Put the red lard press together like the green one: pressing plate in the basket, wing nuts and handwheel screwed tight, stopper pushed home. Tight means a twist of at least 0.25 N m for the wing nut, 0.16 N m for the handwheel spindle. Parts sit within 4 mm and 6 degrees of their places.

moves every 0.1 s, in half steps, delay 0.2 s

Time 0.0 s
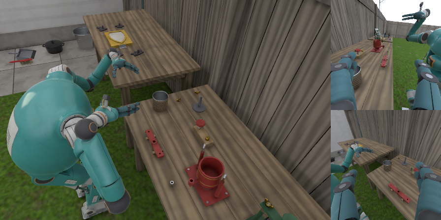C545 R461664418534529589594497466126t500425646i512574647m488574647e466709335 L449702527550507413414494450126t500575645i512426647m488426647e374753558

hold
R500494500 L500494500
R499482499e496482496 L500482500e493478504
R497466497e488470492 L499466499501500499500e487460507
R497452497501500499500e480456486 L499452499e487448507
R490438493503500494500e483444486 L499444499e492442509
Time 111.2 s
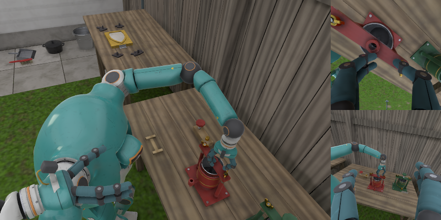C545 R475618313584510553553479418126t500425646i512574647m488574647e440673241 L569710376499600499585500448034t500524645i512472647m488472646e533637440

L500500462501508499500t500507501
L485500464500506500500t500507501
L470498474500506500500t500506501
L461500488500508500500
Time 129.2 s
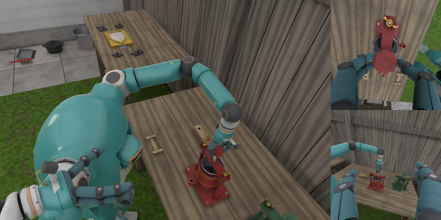C545 R476618313584510553553479418126t500425646i512574647m488574647e440673241 L565697386499600503405500470046t500532645i512469646m488469647e532637451

hold
L501500501500504500500
hold
Lt500483496i500513497m500514497
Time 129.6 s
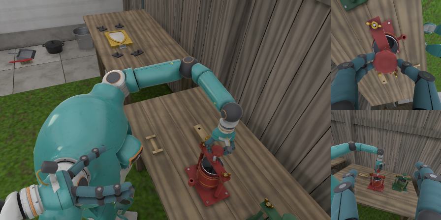C545 R475618313585510553553479418126t500425646i512574647m488574647e440673241 L565697386500600502400500498046t500532645i512469646m488469647e532638452

L504500501t500494499i500504499m500505499
L510500501500500503500t500501500i500499500m500499500
L511500502499500501500t500502500i500498500m500497500
L513500507499496501500t500501499i500496500m500495500
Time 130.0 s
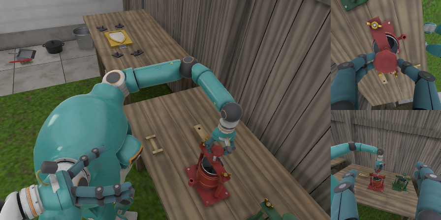C545 R475618313585510553553479418126t500425646i512574647m488574647e440673241 L565697386500600503400500498047t500534646i512470646m488469647e532638452

L518500528500484500500t500501499i500494500m500494500
L523502549500470500500t500501499i500494500m500495500
L533502553499462499500t500498500
L542500540499460499500t500495500
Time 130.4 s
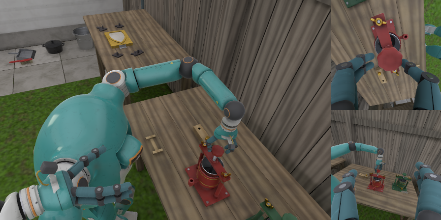C545 R475618313584510553553479418126t500425646i512574647m488574647e440673241 L568697391499600502401499488062t500543645i512465646m488464647e532638455

L546500518501460499500t500493500
L547502497501460499500t500490500
L539502473499458499500t500492500
L524502460499458499500
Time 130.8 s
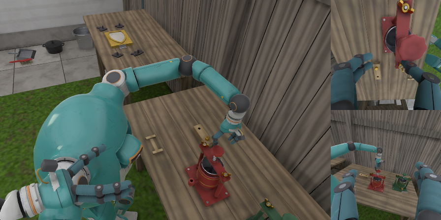C545 R475618314584510553553479418126t500425646i512574647m488574647e440673241 L575698398498600503407499464061t500540645i512463646m488462647e531639457

L504502457501458499500t500504501
L490502461501460499500t500507501
L473502464500460500500t500509501
L457502470500460500500t500511501e496484502
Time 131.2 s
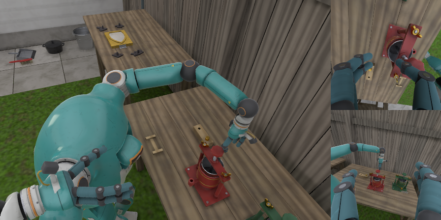C545 R476618313585510553553479418126t500425646i512574647m488574647e440673241 L580698391499600502421500439051t500530645i512463646m488462647e533639448

L441502483501462499500t500512501
L434502503501462499500t500510501
L438502524500462500500
L449502537500462500500t500502500
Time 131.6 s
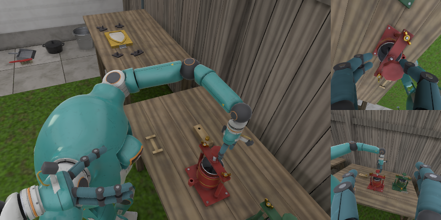C545 R475618313584510553553479418126t500425646i512574647m488574647e440673241 L569698387499600502445501417063t500543646i512463646m488462647e532636450

L465502546500462500500t500498500
L479502552500462500500t500495499
L497502550501462501500t500493499
L518502545501462501500t500490499
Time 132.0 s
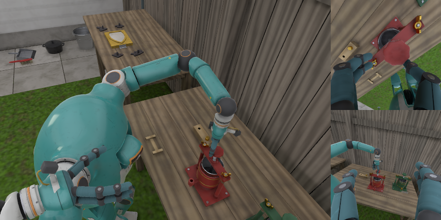C545 R475618313584510553553479418126t500425646i512574647m488574647e440673241 L561698394500600501467501406068t500547646i512463646m488462647e530634459

L538502533501460499500t500488499
L551500518500456497500t500490500
L549502491499456499500
L536502476500458500500t500504501
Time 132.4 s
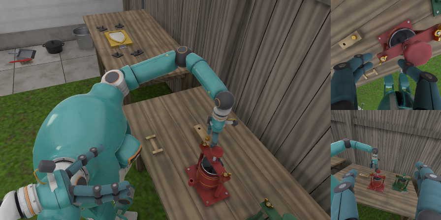C545 R475618313584510553553479418126t500425646i512574647m488574647e440673241 L563699404499600502493502400053t500533644i512463646m488462647e527634466

L522502463501460499500t500507501
L510502452501462499500t500509501
L491502442499462499500t500511501
L474502440500462500500t500511501e505486463
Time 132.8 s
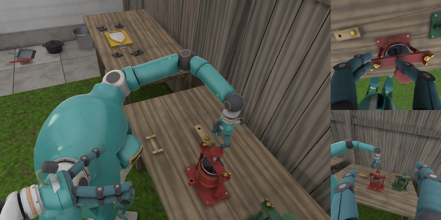C545 R476618313585510553553479418126t500425646i512574647m488574647e440673241 L570699399499600502523502403051t500531644i512463646m488462647e529634461

L453502448500464500500t500508501
L442500462500464500500
L440500482500464500500
L445500500500462500500t500499500
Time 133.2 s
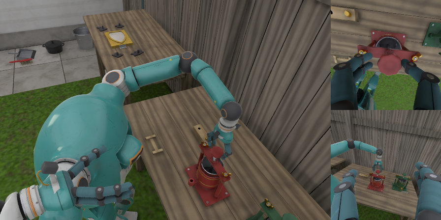C545 R475618313585510553553479418126t500425646i512574647m488574647e440673241 L562699388499600502553502415064t500544646i512463646m488462647e530632454

L454502517500462500500t500497500
L463502531500462500500t500494500
L481502540501460501500t500491500
L504502548503458500500t500489500
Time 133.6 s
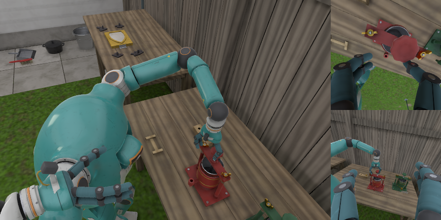C545 R475618312585510553553479418126t500425646i512574647m488574647e439673241 L551699389499600501573501432068t500548646i512463646m488462647e528628459

L528504546501456499500t500494499
L538504530500458500500t500503500
L544504511500458500500t500508501
L547502494501460499500t500510501
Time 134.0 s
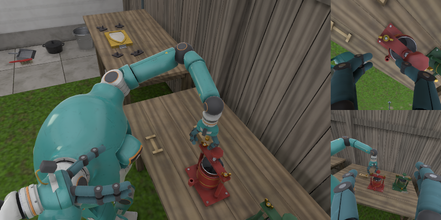C545 R475618313584510553553479418126t500425646i512574647m488574647e440673241 L552700397499600501588501452050t500530644i512463646m488462647e526628464

L544502473501462499500t500512501
L540502455500462500500t500512501e517498444
L526502437500464500500t500510501
L509502432500464500500
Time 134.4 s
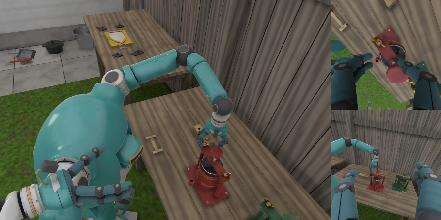C545 R476618313584510553553479418126t500425646i512574647m488574647e440673241 L561700395499600502598501481058t500538645i512463646m488462647e527629461

L492500435500464500500
L479500444499462499500t500499500
L466500457500462497500t500496500
L458502474501462499500t500494499
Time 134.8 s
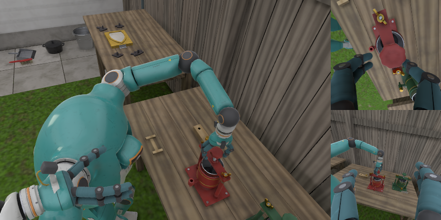C545 R475618313585510553553479418126t500425646i512574647m488574647e440673241 L560700380499600502599501512066t500546646i512463646m488462647e530628446

L456502494500462500500t500491499
L458502515501460501500t500490499
L471502536501458501500t500493500
L489502541500458500500
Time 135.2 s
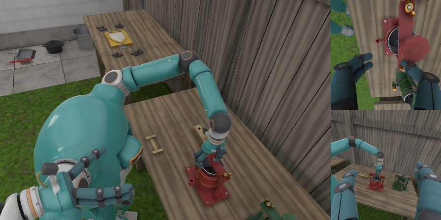C545 R476619312585510553553479418126t500425646i512574647m488574647e440673241 L553701375499600501594500534059t500539645i512463646m488462647e530625444

L508502541500460500500t500504501
L522504538500460500500t500508501
L539504531501460499500t500511501
L556504522501462499500t500513501
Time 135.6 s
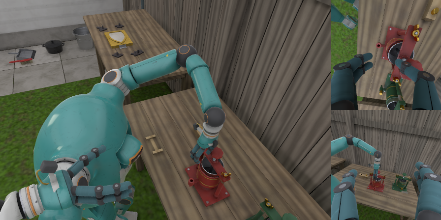C545 R475618313584510553553479418126t500425646i512574647m488574647e440673241 L550701383499600501580500560050t500529644i512463646m488462647e528623450

L568504504500462500500t500514501
L567502484499466499500t500511501
L539502485500480500500
Lt500501500
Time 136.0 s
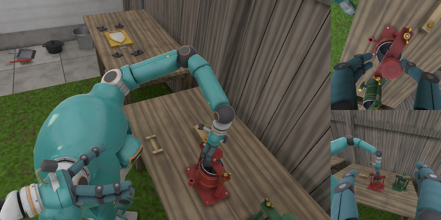C545 R476618313585510553553479418126t500425646i512574647m488574647e440673241 L562702385499600502557499582065t500544645i512463646m488462647e529625448

Lt500495500
L500500503t500494500
hold
Lt500495500
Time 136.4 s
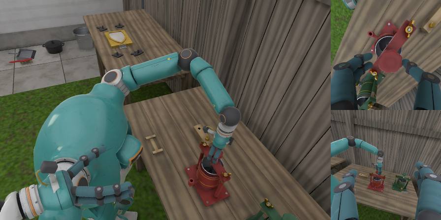C545 R475618313585510553553479418126t500425646i512574647m488574647e440673241 L564701385499600502554499584063t500543646i512463646m488462647e529625447

L501500501500506500500t500501500i500505500m500505500
L504500504500516500500
L506500505500522500500m500505500
L506500508500524500500i500505500m500505500
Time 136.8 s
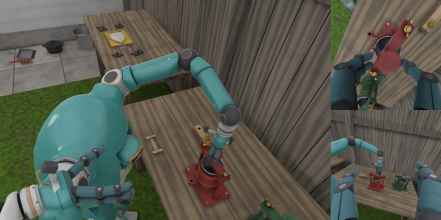C545 R475618313585510553553479418126t500425646i512574647m488574647e440673241 L564701385499600502559499581060t500542646i512465646m488465647e529626447

L504500507500520500500i500505500m500505500
Li500505500m500505500
Li500500501m500501500
L501502501500500500500t500494499i500504499m500504499
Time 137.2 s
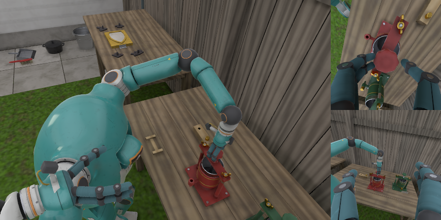C545 R475618313585510553553479418126t500425646i512574647m488574647e440673241 L565701386499600502569499572057t500543646i512469647m488469647e529626448

Lt500486498i500510498m500510498
Lt500478496i500516496m500516496
L501500501500522500500t500481496i500516496m500516496e499498501
L503500503500562500500t500480495i500520495m500520495
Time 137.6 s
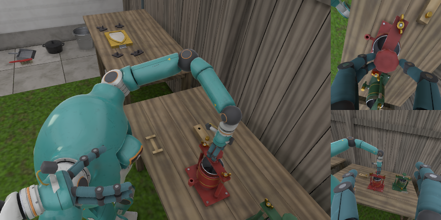C545 R475618313585510553553479418126t500425646i512574647m488574647e440673241 L565702386499600502569500572048t500536645i512470646m488471646e529626448

L503500503499590501500t500480495i500521495
L503500503499600501500
L503500503499602501500
L504500501500602500500
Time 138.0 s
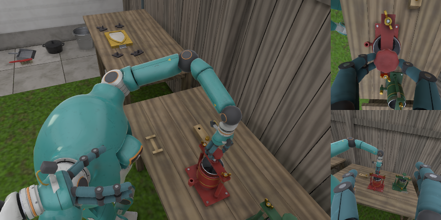C545 R475618313585510553553479418126t500425646i512574647m488574647e440673241 L565702386498600502595501532046t500534645i512471647m488472647e530628449

L504500501500602500500e503510503
L506500500499602501500
L506500500499602501500
L504500498499602501500
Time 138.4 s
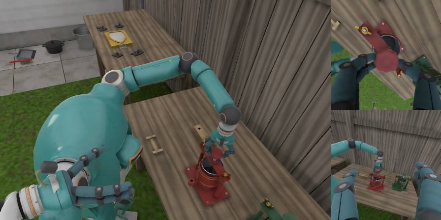C545 R475618313585510553553479418126t500425646i512574647m488574647e440673241 L565702386498600502587502451046t500534645i512471647m488472647e531632450

L504500498499602501500
L504500498497604500500e501508501
L504500496499582499500
L504500496500542500500
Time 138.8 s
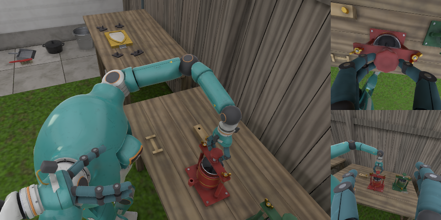C545 R475618313584510553553479418126t500425646i512574647m488574647e440673241 L565702387498600502531502405045t500534645i512471647m488472647e531635451

hold
hold
L504498496t500485497i500516496m500514496
L504496496499506499500t500495499i500506499m500505499
L504494496t500501500i500499500m500499500
